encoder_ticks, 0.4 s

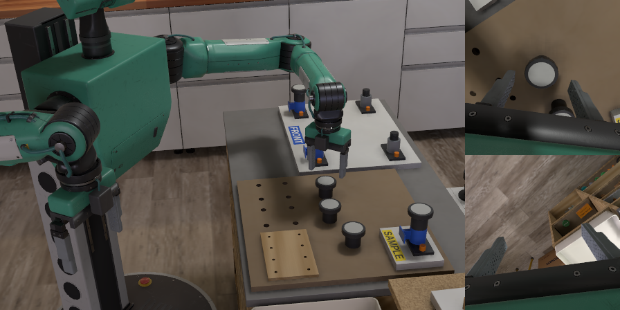R joints 7 110 8 109 114 -97 21, 424 -512 331, 0 0 -100, 0 100 0, 110. L joints 79 49 -81 107 -97 92 140, 563 241 99, 0 0 -100, 99 -11 0, 78. Torso joints 543. Base. Camera 1037 -1128 942, -42 77 -48, 89 46 -5
2132,3303,2136,3291,3349,943,2285,110,2949,2610,1123,3265,949,3097,3646,78,543,0,0,2048

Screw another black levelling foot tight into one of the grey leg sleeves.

2131,3303,2136,3291,3349,944,2285,110,2933,2608,1116,3263,933,3081,3647,78,543,0,0,2048
